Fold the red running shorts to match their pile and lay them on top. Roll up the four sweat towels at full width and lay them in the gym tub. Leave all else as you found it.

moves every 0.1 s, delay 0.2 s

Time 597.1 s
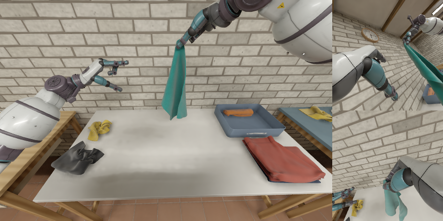C538 R513519382431570517524500597000t524548655i524569656m509555581e640532304 L444555390580541544464591480083t521514652i522375654m508445593e354600267 E500538

hold
hold
hold
hold
hold
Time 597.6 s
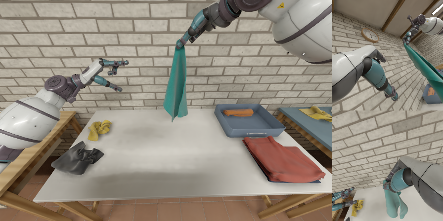C538 R513519382431570517524500597000t524548655i524569656m509555581e640532304 L444555390580541544464591480083t521514652i522375654m508445593e354600267 E500538

hold
hold
hold
hold
hold
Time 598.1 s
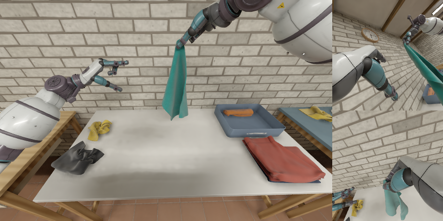C538 R513519382431570517524500597000t524548655i524569656m509555581e640532304 L444555390580541544464591480083t521514652i522375654m508445593e354600267 E500538

hold
hold
hold
hold
hold
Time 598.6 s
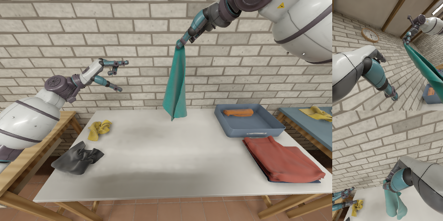C538 R513519382431570517524500597000t524548655i524569656m509555581e640532304 L444555390580541544464591480083t521514652i522375654m508445593e354600267 E500538

hold
hold
hold
hold
hold
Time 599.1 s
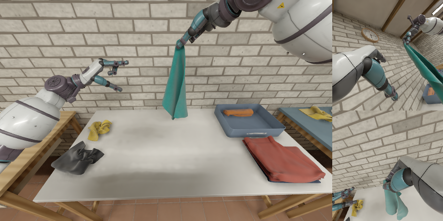C538 R513519382431570517524500597000t524548655i524569656m509555581e640532304 L444555390580541544464591480083t521514652i522375654m508445593e354600267 E500538

hold
hold
hold
hold
hold
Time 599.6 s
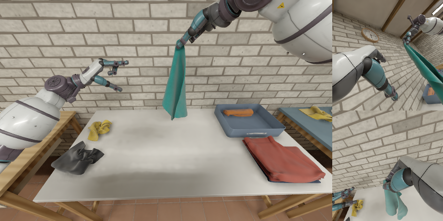C538 R513519382431570517524500597000t524548655i524569656m509555581e640532304 L444555390580541544464591480083t521514652i522375654m508445593e354600267 E500538

hold
hold
hold
hold
hold
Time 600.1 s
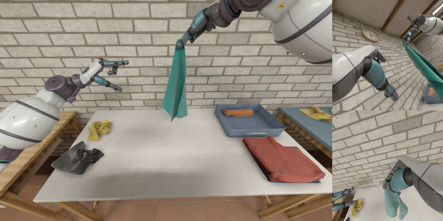C538 R513519382431570517524500597000t524548655i524569656m509555581e640532304 L444555390580541544464591480083t521514652i522375654m508445593e354600267 E500538

hold
hold
hold
hold
hold
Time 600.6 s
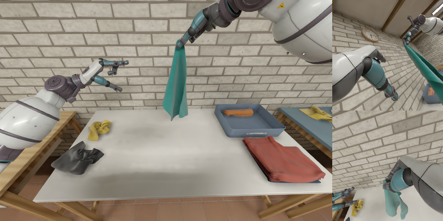C538 R513519382431570517524500597000t524548655i524569656m509555581e640532304 L444555390580541544464591480083t521514652i522375654m508445593e354600267 E500538

hold
hold
hold
hold
hold
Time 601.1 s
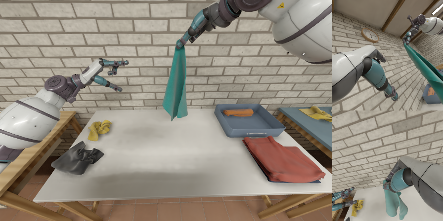C538 R513519382431570517524500597000t524548655i524569656m509555581e640532304 L444555390580541544464591480083t521514652i522375654m508445593e354600267 E500538

hold
hold
hold
hold
hold
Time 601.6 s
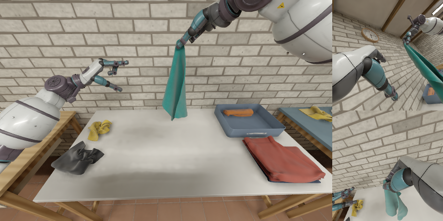C538 R513519382431570517524500597000t524548655i524569656m509555581e640532304 L444555390580541544464591480083t521514652i522375654m508445593e354600267 E500538

hold
hold
hold
hold
hold
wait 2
